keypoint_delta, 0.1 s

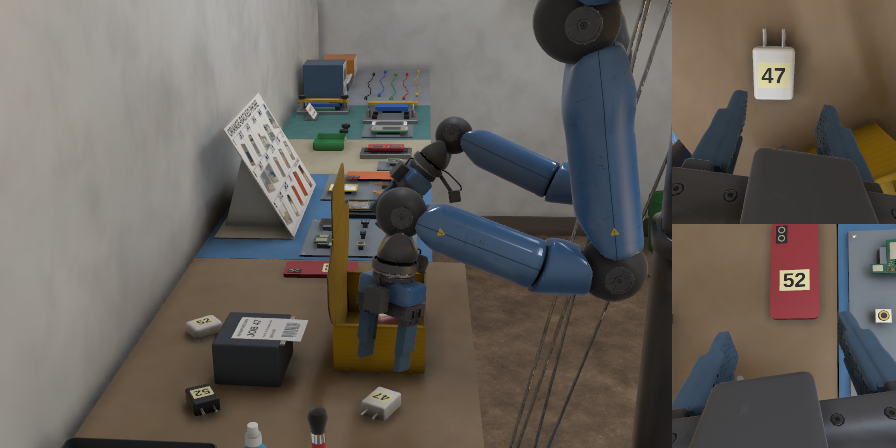R 80 588 1663, -67 74 -5, -8 -1 100, 86. L 59 633 1151, -13 98 -13, -74 0 67, 60. Base. Camera 715, -1 34 94, 100 2 0

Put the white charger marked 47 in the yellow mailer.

R500500500 L494525480500500489514499506 B500500500
